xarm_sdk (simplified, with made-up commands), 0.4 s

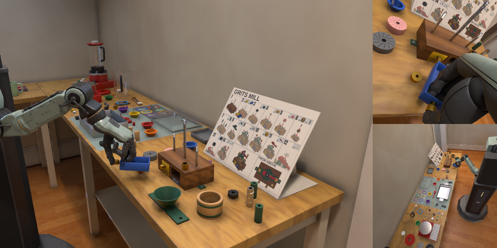R 392 384 854, -3 -8 -100, 51 86 -8, 17, tips 19 35 148, 31 72 150, 9 72 149, -14 52 68. Base. Camera 1338 45 1327, -79 52 -33, 55 84 0
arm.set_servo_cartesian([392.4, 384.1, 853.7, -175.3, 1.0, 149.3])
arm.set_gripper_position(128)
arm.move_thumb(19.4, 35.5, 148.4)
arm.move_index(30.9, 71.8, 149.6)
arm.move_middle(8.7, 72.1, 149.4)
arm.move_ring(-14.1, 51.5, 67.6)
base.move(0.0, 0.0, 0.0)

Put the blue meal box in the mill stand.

arm.set_servo_cartesian([456.4, 382.9, 853.7, -173.9, 1.0, 166.4])
arm.set_gripper_position(21)
arm.move_thumb(22.3, 59.2, 140.7)
arm.move_index(29.1, 61.3, 145.9)
arm.move_middle(7.8, 62.0, 145.1)
arm.move_ring(-14.1, 51.6, 67.6)
